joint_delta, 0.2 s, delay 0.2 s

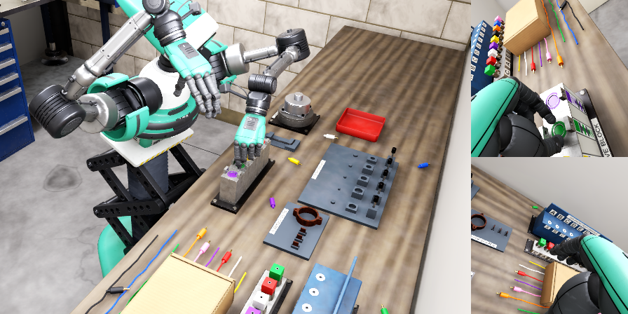R joints 153 58 -80 99 -81 109 -138, 430 -253 1239, 0 0 -100, 100 0 0, 96, tips 15 -12 123, 21 106 124, 4 106 125, -13 107 122, -28 104 102. L joints 131 29 -97 108 107 -52 12, 447 -78 988, 0 0 -100, -38 93 0, 7, tips 15 -31 124, 16 -62 125, 7 -45 63, -10 -42 56, -22 -42 51. Torso joints 153. Base. Camera 1051 -952 1744, -48 67 -57, 78 62 7

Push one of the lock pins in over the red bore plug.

Rt500500500 L501502502500502498499506t500504500i499496500m500500505r500502508l501502505 B500500500
